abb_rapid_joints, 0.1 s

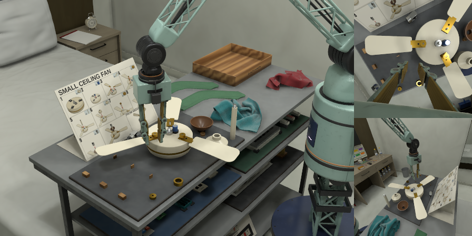R joints -21 43 98 -1 39 91, 784 280 948, 0 -1 -100, -94 -35 0, 39. Torso joints 148. Base. Camera 627 1719 1885, 4 -86 -51, -100 -5 0
MoveAbsJ [-20.6,42.8,98.1,-1.0,39.3,91.0], vmax, fine, tool0;
g_MoveTo 38.8;
Set_torso [148.4];
Set_base [0.0,0.0,0.0];

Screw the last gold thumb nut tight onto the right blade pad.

MoveAbsJ [-23.3,44.0,96.4,-0.2,39.5,73.5], vmax, fine, tool0;
Set_base [0.0,0.1,0.0];
